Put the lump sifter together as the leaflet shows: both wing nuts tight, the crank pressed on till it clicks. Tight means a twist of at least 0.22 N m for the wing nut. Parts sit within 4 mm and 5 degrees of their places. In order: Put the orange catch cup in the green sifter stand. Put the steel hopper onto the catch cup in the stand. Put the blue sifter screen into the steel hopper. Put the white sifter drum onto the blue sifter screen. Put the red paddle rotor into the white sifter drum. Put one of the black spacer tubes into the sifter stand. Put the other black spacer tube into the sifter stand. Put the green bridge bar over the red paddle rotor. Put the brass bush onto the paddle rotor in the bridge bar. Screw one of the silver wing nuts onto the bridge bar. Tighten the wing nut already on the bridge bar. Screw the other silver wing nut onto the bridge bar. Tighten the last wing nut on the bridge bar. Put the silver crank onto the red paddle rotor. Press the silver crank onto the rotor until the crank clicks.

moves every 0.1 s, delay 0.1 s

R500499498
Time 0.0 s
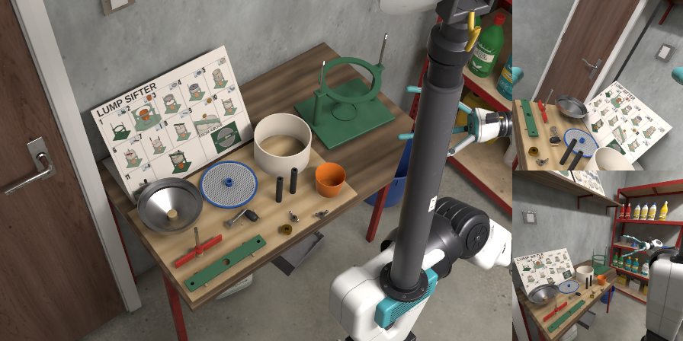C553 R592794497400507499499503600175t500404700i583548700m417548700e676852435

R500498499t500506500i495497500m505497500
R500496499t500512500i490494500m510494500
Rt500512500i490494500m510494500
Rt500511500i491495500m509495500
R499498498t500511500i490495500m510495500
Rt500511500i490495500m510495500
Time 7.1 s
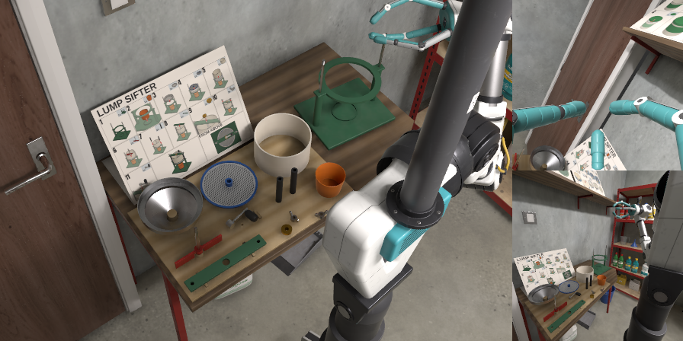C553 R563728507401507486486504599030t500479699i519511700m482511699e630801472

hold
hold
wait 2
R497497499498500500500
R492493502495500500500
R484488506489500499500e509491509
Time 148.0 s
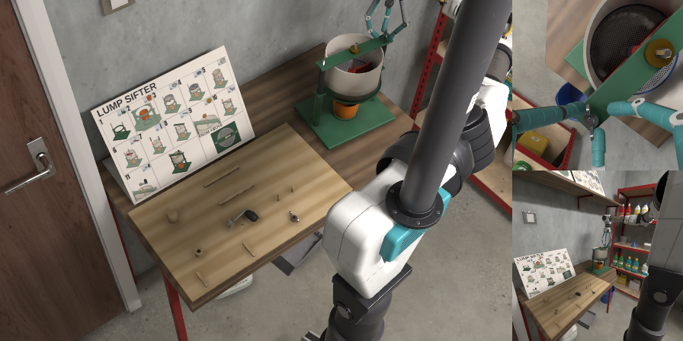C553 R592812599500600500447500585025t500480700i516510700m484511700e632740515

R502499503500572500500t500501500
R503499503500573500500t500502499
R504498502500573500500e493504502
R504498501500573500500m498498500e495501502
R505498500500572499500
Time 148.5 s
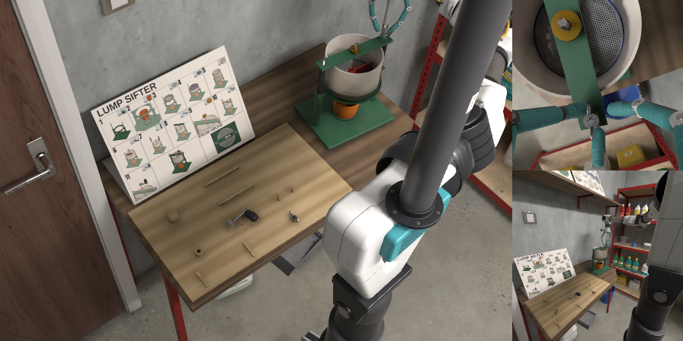C553 R593812601500600500543501590024t500481699i516510700m484510700e631742516

R506498499500573499500m498497500
R506498498500573500500
R505498496501573500500t500501500m497498500
R505498495501572500500
R504498494500572500500
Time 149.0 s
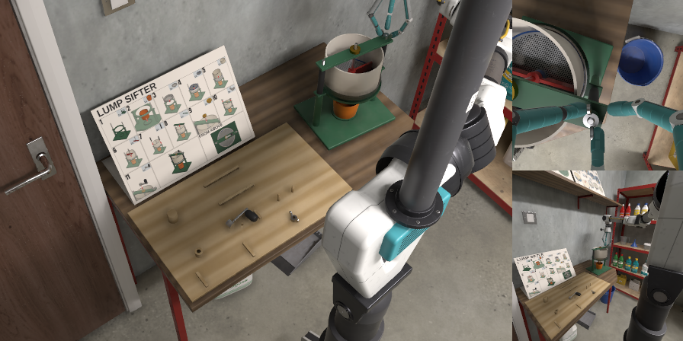C553 R595812601500600500599500510024t500481699i516510700m484509699e632742515

R503499494500560500500e500502500
R502498495500539500500e499500501
hold
Rm496499500
R500498498500502500500
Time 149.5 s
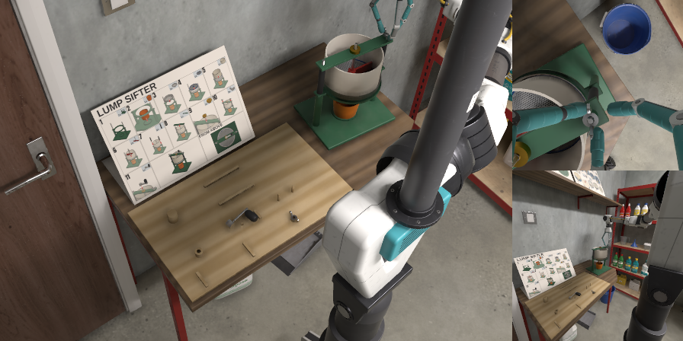C553 R596812600500600500587500450024t500481699i516510700m484509699e633742515

hold
Rm497500501
hold
R499498498500496500500t500502500
R498493499500477500500
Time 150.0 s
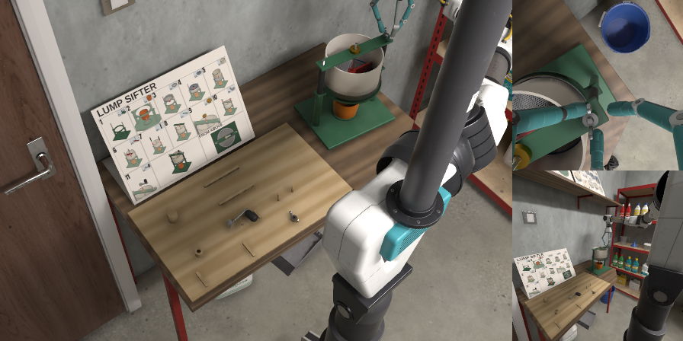C553 R596812600500600500586500448026t500481699i516510700m482509699e633742515

R497488500500455500500m499499501
R495485500501437500500
R494486499501429500500t500499500m501500500
R494490498500427500500m502501499
R494494497500426500500m502501499e495496503
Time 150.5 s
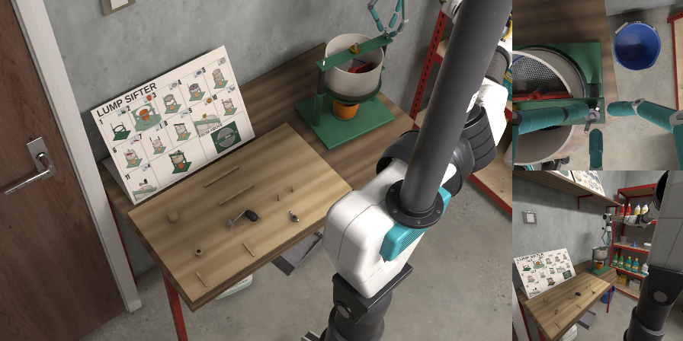C553 R595809601500600500600500505025t500482700i516510700m481509700e632741515

R495497495500426500500
R496498494500426500500
R498498493500426500500
R499498493500426500500
R500499493500426500500
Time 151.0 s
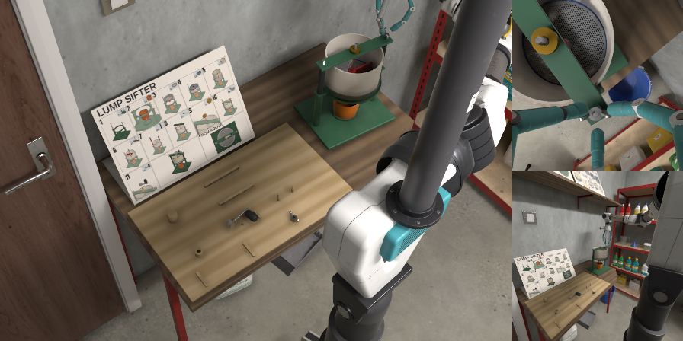C553 R593808600500600500547500588025t500482700i516510700m483510699e632740515

R502498493500426500500
R503498494500426500500
R504498495500426500500e503495499
R505498497500426500500
R505498498500426500500
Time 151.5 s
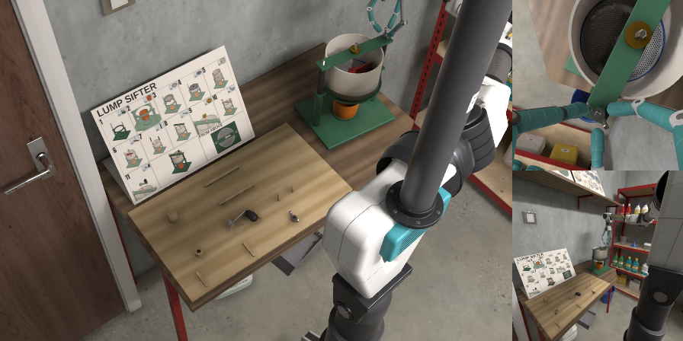C553 R594808598500600500448500585025t500482700i516510700m483510699e635739514

R505499499500426500500
R504499501500426500500
R503498503500426500500
R502498504500426500500
R500498504500426500500
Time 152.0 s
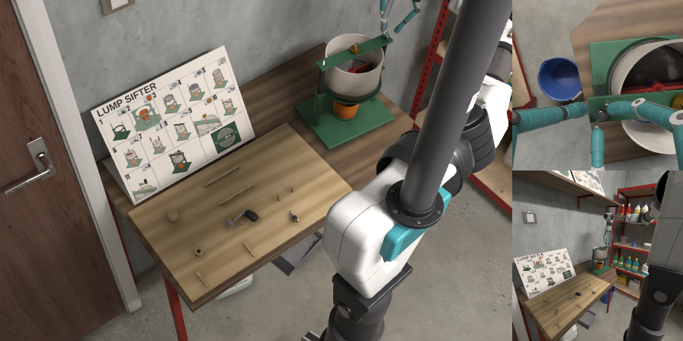C553 R596808599500600500401500489025t500482700i516510700m483510699e635738515

R499500504500430500500
R499506502500449500500e491501504
R499512500501475500500
R501512497501512500500
R502508495501543500500
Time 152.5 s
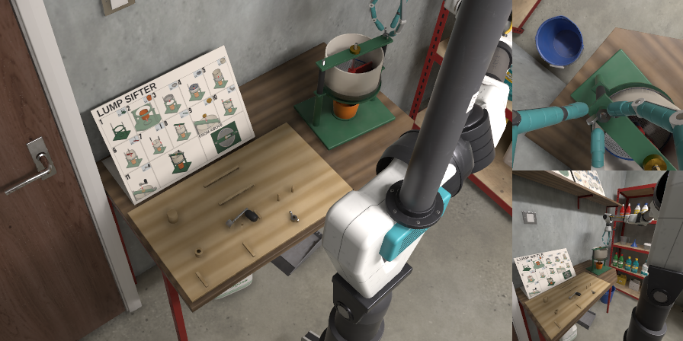C553 R596810601500600500433500425025t500482700i516510700m483510699e633738515

R503503493500563500500
R502500493500571500500
R501499492500574500500i500501500
R499499492500575500500
R498499492500575500500m501498500e500500501
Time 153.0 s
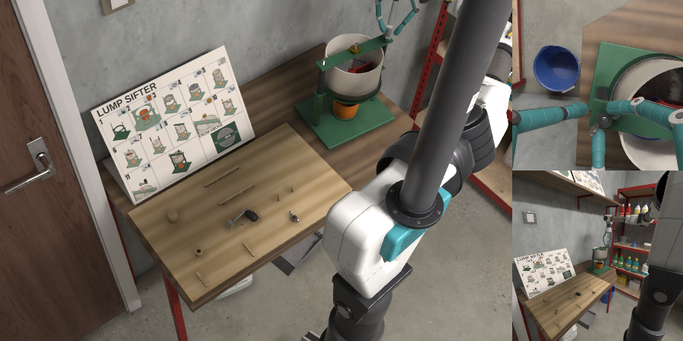C553 R596812599500600500400500503025t500482700i517508700m483511699e636739514

R497499493500575500500i499503500
R496499494500575500500
R496499494500575500500
R495499495500575500500i500503500m502498500
R495499496500575500500
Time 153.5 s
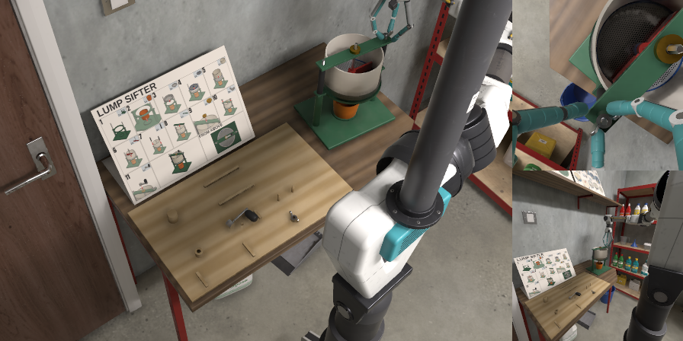C553 R595812597500600500443500582025t500482700i517509699m483510700e636739513

R494498498500575500500m501497500
R494499499500575500500i499502500
R494499500500575500500m501497499e491503504
R495499501500575500500m501496499
R496498502500575500500
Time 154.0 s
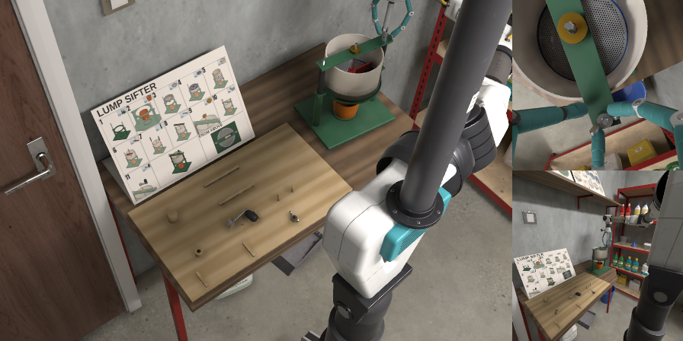C553 R593812597501600500552500585025t500482700i516510699m484510700e634740514

R497498503501575500500i500502501
R497498503501574500500
R499499503501574500500
R500499503500575500500
R501499503500571500500i499501500
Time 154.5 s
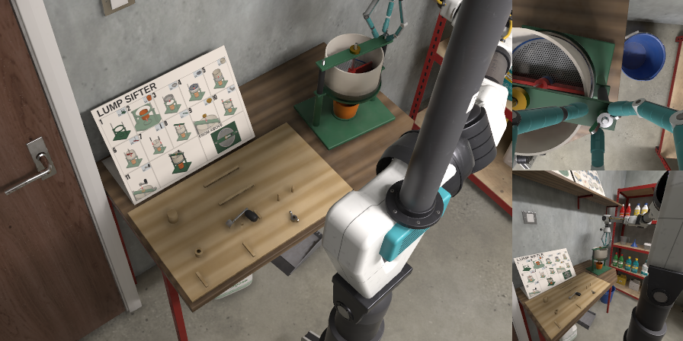C553 R592812599500600500600500498024t500482700i517510700m484509699e631743515

R501498501500552500500e492502504
Rm500498500
Rm500499500
R500498498
hold
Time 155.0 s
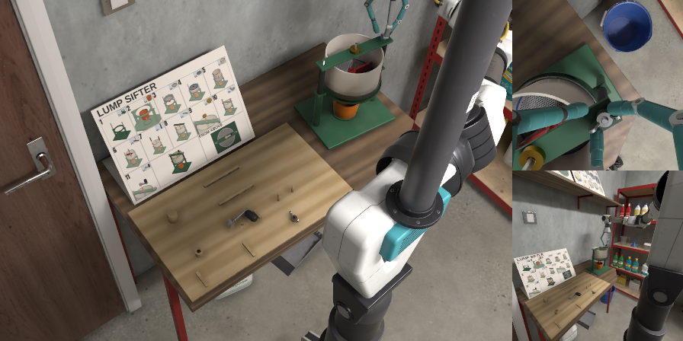C553 R592812600500600500584500446024t500482700i517509700m484508699e631743516

hold
R499493496500478500500i498502499
R499488494500455500500m499500500
R499485493500437500500m500501500
R501486492500430500500i500499500
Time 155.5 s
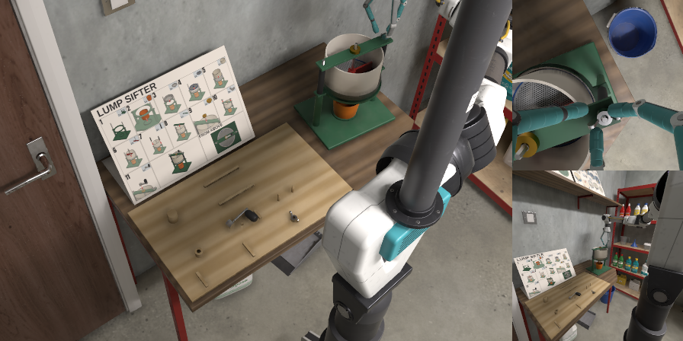C553 R592810600500600500598500480024t500482700i515511699m484508699e631742515

R502490492500428500500i501499500m500501500
R504494493500427500500i501499500
R505496495500427501500
R505498496500427501500e503494500
R505498498500428500500
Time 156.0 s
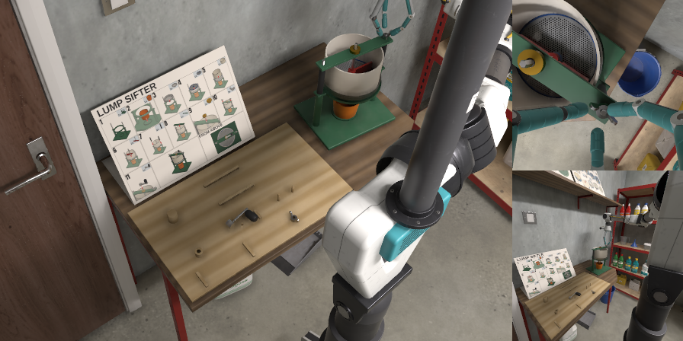C553 R593808598500600500569500572024t500482700i516510699m484509700e634740514

R505498499500428500500
R505498501500427500500
R504498502500427500500
R502499503500427500500
R500499503500427500500
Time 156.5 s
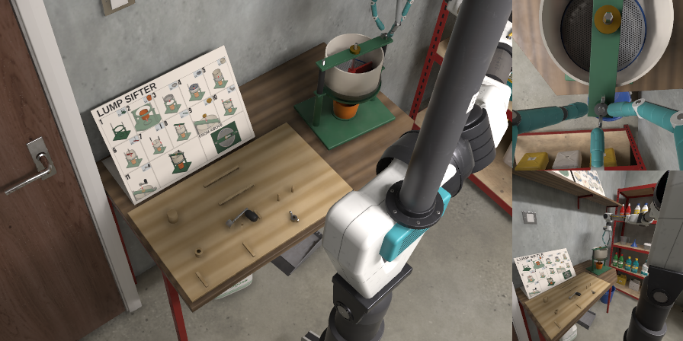C553 R595808599500600500475500597024t500482700i516510699m484509700e635738514

R498499503500427500500
R498498502500427500500
R496498501500427500500e492499503
R495498500500427500500e492497504
R494498499501427500500
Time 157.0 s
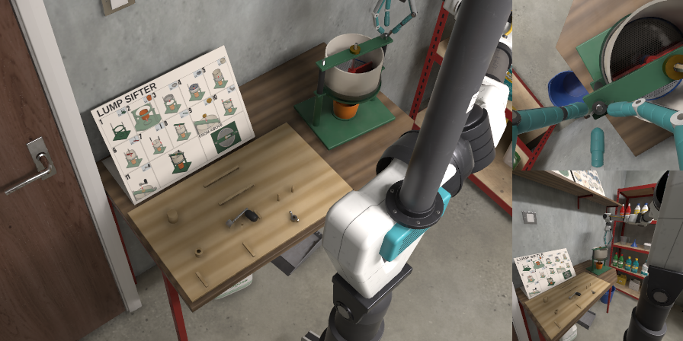C553 R594808601500600500404500529024t500482700i516510699m484509700e632738516

R494498498500427500500
R494498496500428500500
R495500495500431500500
R496506495500450500500
R498512496500476500500
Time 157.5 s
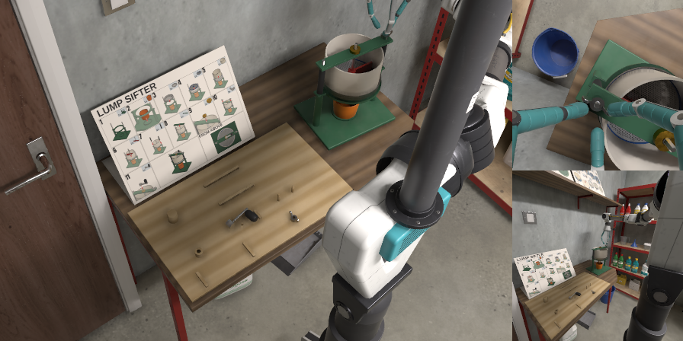C553 R592808600500600500417500444024t500482700i516510699m484509700e632738516

R500513499500514500500
R502509501500546500500
R503503503501567500500
R505500502501576500500e495501503
R506499500500579500500t500499500
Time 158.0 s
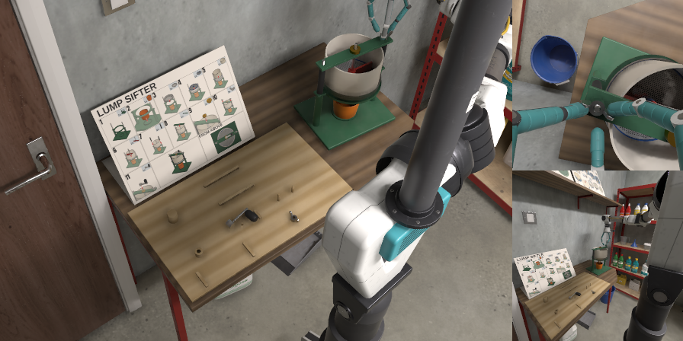C553 R592812601500600500403500476024t500482699i516510699m484509700e631740516

R506499499500580500500i500499500
R506499498500580500500
R506499496500580500500
R505498495500580500500
R505498494500580500500
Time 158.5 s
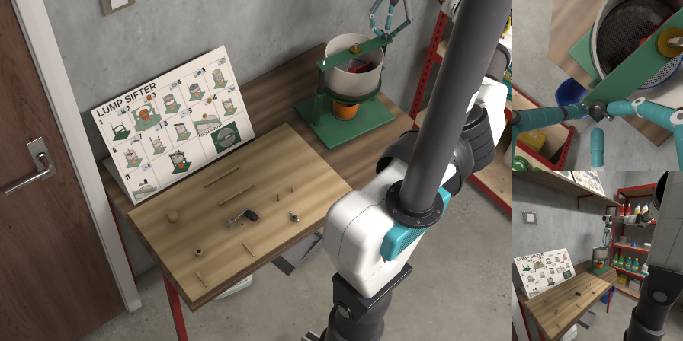C553 R595812601500600500445500583024t500482699i517509699m484509700e632740515

R504498493500580500500t500498501e503501498
R502498492500580500500t500497501e504500498
R501498492500580500500
R500499492500580500500i499501500
R499499492500580500500i499500500
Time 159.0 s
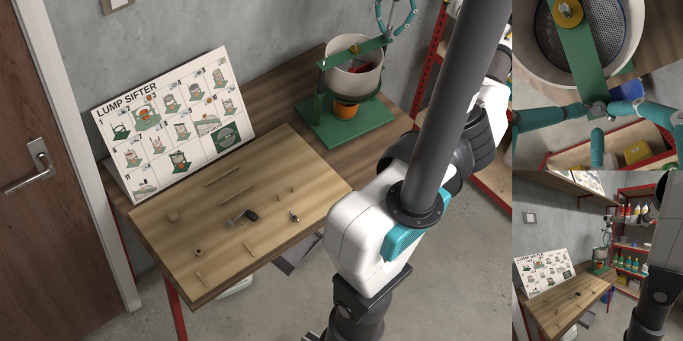C553 R596813599500600500551500586025t500481700i517509699m484509700e635740514

R497498492500580500500
R496498493500580500500i499500500
R495498494500580500500e498503500
R494499495500580499500e496502501
R494498496500576499500
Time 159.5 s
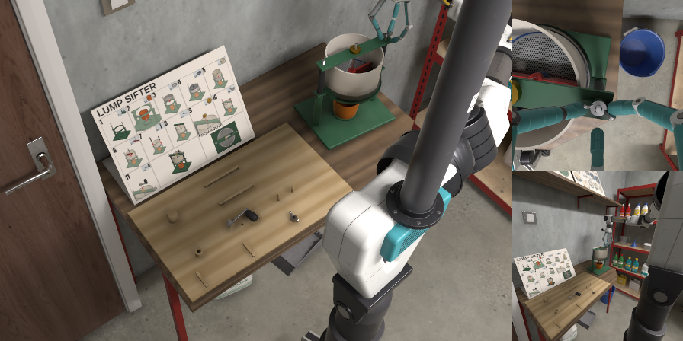C553 R595813597500600500600500504025t500481700i517509699m484509700e636741513

R496498497500556500500
Ri498501500
Rt500499500
Ri497501500
hold
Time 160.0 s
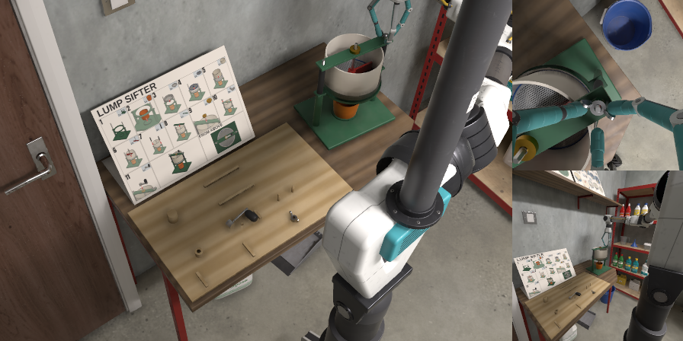C553 R594813597500600500585500447026t500480700i517509700m484509700e636741513

hold
R502493498500477500500
R503488499500454500500t500500499
R504485500500436500500t500501500
R504486502501429500500i500499500
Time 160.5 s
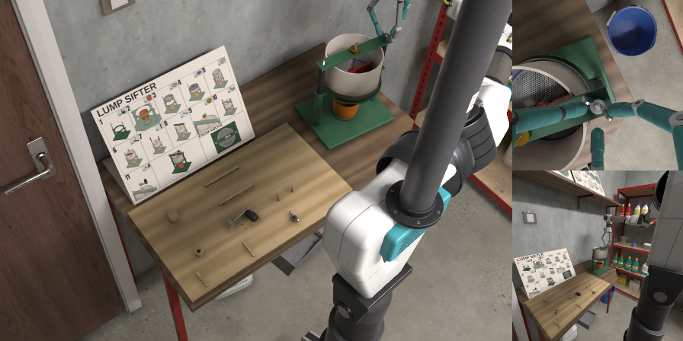C553 R595810597500600500598500482025t500480699i515510700m484509700e636740514

R503490503501427500500i501499500
R502494504501426500500
R500497504500426500500i501500500
R498498503500426500500e490500505
R497498503500426500500
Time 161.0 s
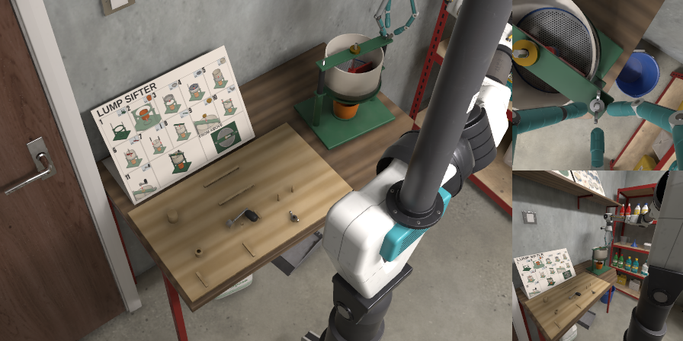C553 R595808599500600500566500575025t500481700i516509700m484509700e634740515

R496498502500426500500
R495498500500426500500
R495499498500426500500
R495499497501426500500e496498503
R496499495501427500500e499498501
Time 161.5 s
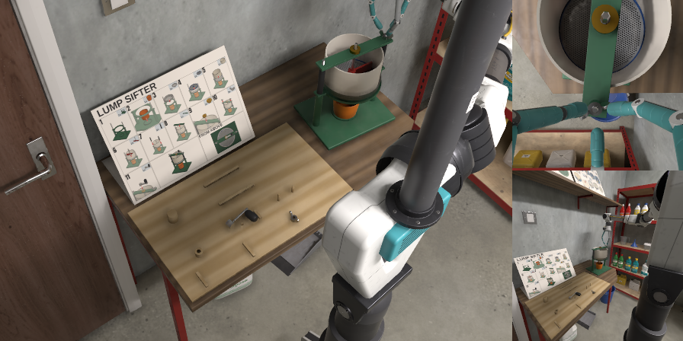C553 R594808600500600500470500595025t500481700i516510700m484509700e632739515

R497498495501427500500e500496501
R497498493500426500500
R498498493500426500500
R500498493500426500500
R502498493500426500500
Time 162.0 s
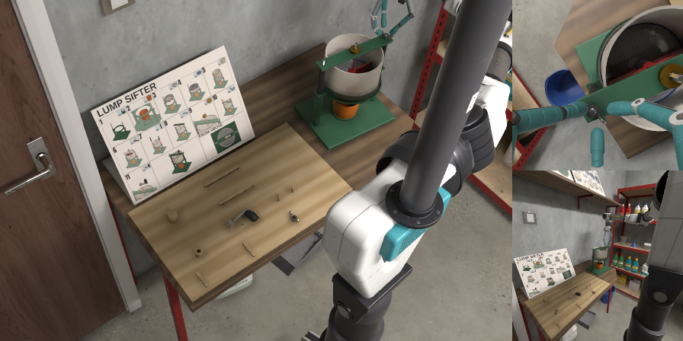C553 R593808599500600500403500523025t500481700i516510700m484509700e634738515

R504498493500426500500
R505498494500426500500
R505500495500430500500
R504506496500449500500
R502512497500475500500
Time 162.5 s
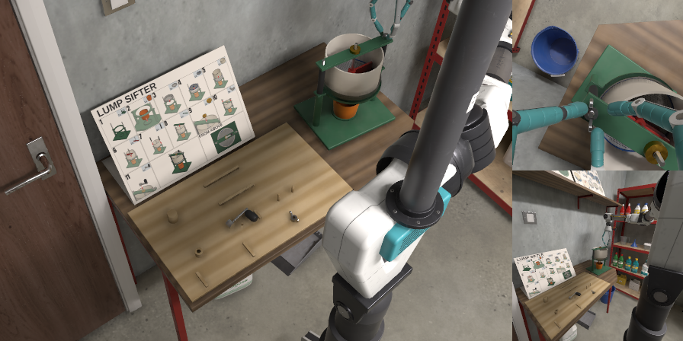C553 R594808597500600500422500437025t500481700i516510700m484509700e636737514

R499512498500512500500e497503500
R497509498500542500500e496502501
R495503498500562500500
R495500499500570500500
R494499500500572500500
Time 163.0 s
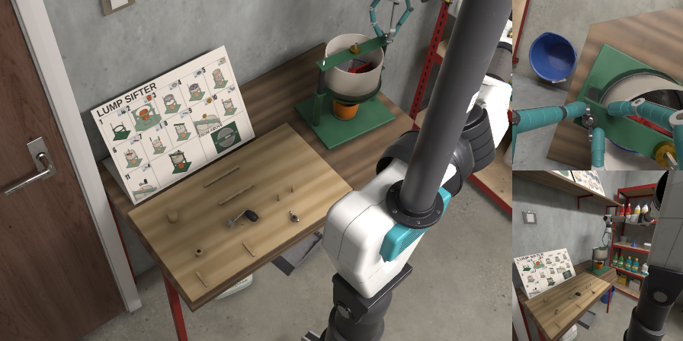C553 R593812597500600500403500474025t500480700i516510700m484510699e636738514

R495499501500573500500
R496499502500573500500t500502499
R497498502500574500500
R498498503500574500500
R499498503500574499500m498498500e490503504
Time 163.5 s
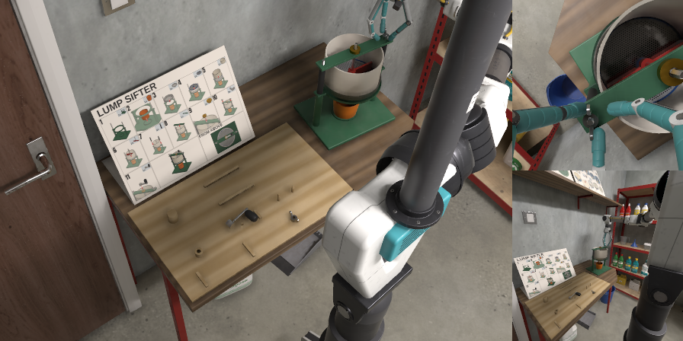C553 R592813599500600500428500569025t500481699i516510700m484511699e633740515

R500499504500573500500
R501498503500573500500
R502498503500573500500
R504498502500573500500t500501500
R504499501500573500500m498497500
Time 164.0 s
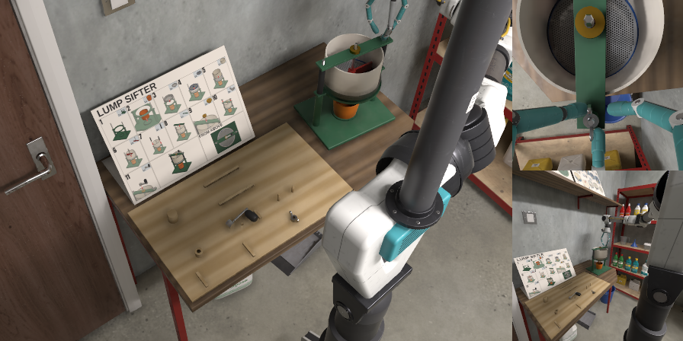C553 R592813601500600500511500599025t500481699i516510700m484510699e631741516

R505499500500573499500
R505498499500574499500e495503501
R506499498500574499500e497501501
R505498497501574500500t500500501
R505498496501573500500t500500501
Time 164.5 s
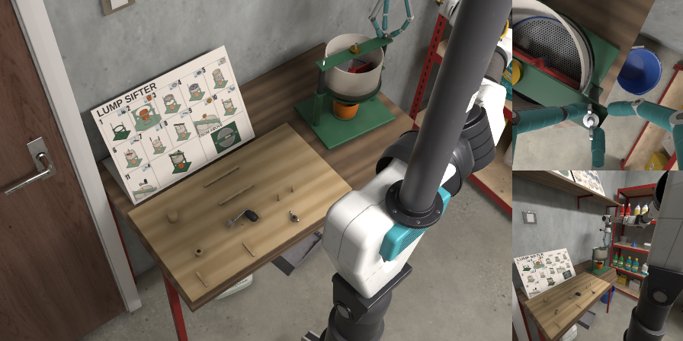C553 R594813602500600499591500542024t500482699i516510700m484510699e630742516

R505498495500573500500m497497501
R504498494500569500500t500500499
R502498495500551500500
Rm497498500
hold
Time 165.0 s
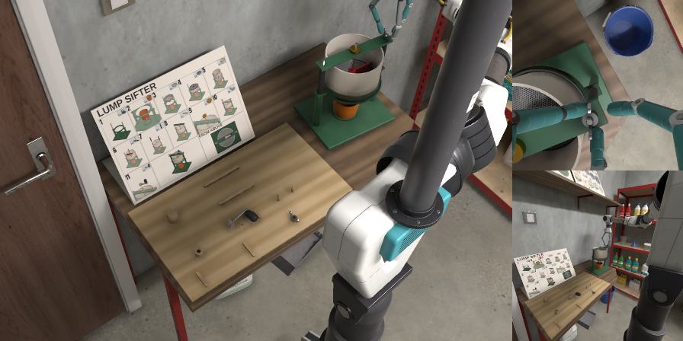C553 R596813600500600500589500454024t500481699i516510700m484508700e632743515

Rm497499500
hold
hold
R498493499500478500500
R497488500500455500500m497499500
R495485500500436500500
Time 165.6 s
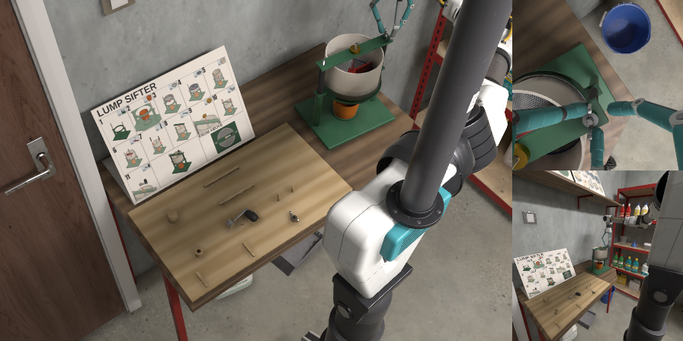C553 R596813601500600500588500453025t500481699i516510700m483509700e632743515

R494486499500429500500m500501500e493494504
R494490498500428500500m502501500e494493504
R495494497500427500500m502501500
R495496495500427501500
R496498494500427501500
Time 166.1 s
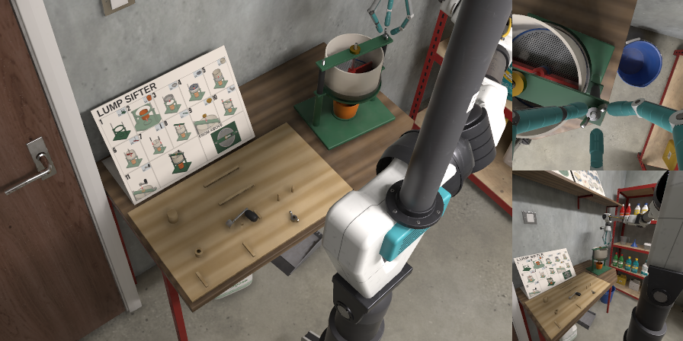C553 R594808601500600500590500544025t500481699i516510700m483509700e631740516

R498498493500427500500
R500499492500427500500m501500500
R501498493500427500500
R501498493500427500500
R502498494500427501500
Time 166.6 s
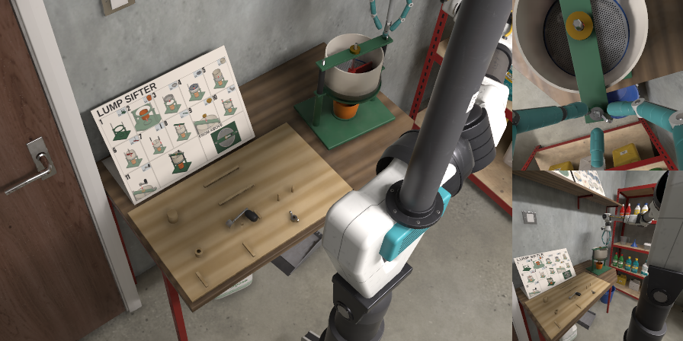C553 R593808599500600500509500600025t500481699i516509700m484509700e633739515

R504498495500427500500e503496499
R505498497500427500500e502496499
R505498499500427500500e499496501
R504499500500426500500
R504499501500426500500
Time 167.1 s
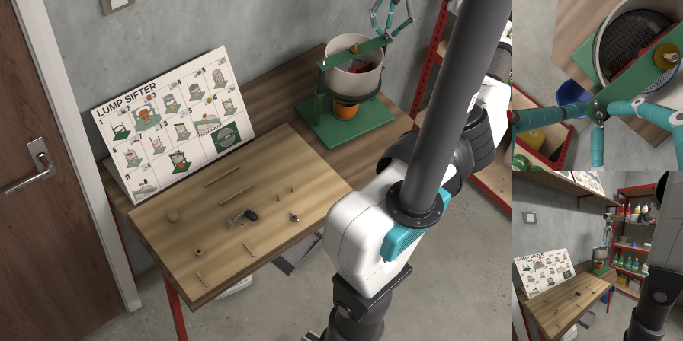C553 R595808598500600500414500551025t500481699i516510700m484509700e635737514

R503498502500426500500
R503498503500427500500
R501498504500427500500
R499500504500431500500
R499506502500449500500
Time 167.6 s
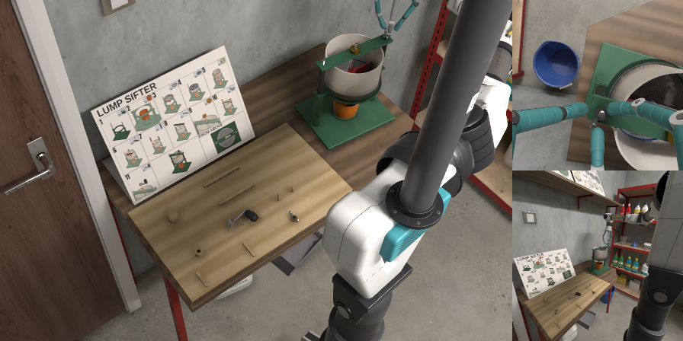C553 R596808600500600500412500453025t500481699i516509700m484509700e633738515

R500512500501475500500
R501512497501512500500
R502509495501543500500e501503499
R502503493500563500500e502500499
R502500493500571500500
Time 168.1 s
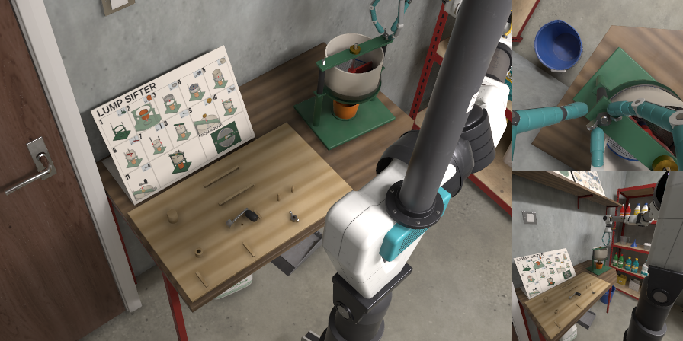C553 R596813600500600500415500448025t500481699i516509700m484509700e634739515

R500499492500573500500
R499499493500574500500
R498499493500574500500i499502500
R497499493500574500500i499503500
R496498494500574500500
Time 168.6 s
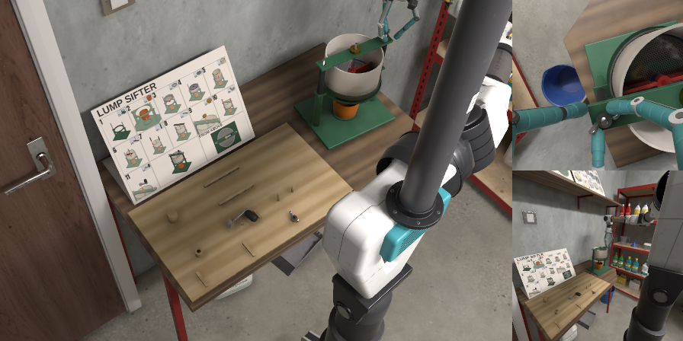C553 R596813598500600500411500545025t500481699i517508700m483510700e636739514

R496498494500575500500
R495498495500575500500i499503500m501498499e497501501
R495498496500575500500
R494499498500574500500i499503500
R494499499500574500500
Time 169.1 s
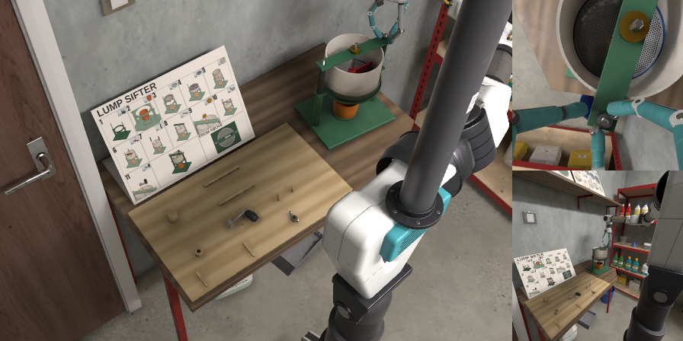C553 R594813597500600500494500600025t500481699i516509699m483511699e636739514

R494499500500574500500m501497500
R495498501500574500500
R496498502500575500500
R497498502500575500500m501496499e490505504
R498499503500574500500
